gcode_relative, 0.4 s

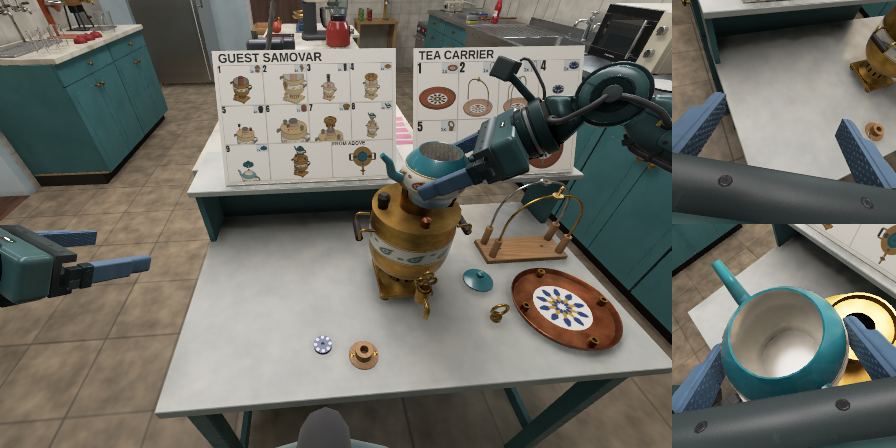R 522 -168 1103, 35 68 -64, 89 -46 0, 103. L 422 293 1049, 72 -38 -58, -47 -88 0, 102. Base. Camera 114 -3 1348, 76 -2 -64, -3 -100 0

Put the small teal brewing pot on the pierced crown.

T1 G91 G1 X47.9 Y-6.2 Z-2.8 A-0.5 B-0.3 C-0.4 S91.8
